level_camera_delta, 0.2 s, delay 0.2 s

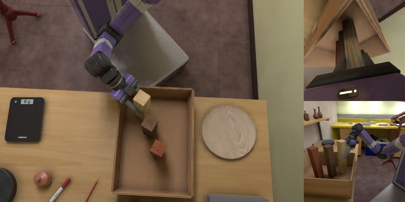R -42 978 229, 59 68 -44, 57 4 82, 48. Camera 1925, 0 97 25, 100 1 0

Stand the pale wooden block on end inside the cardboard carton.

R500527499502503499490
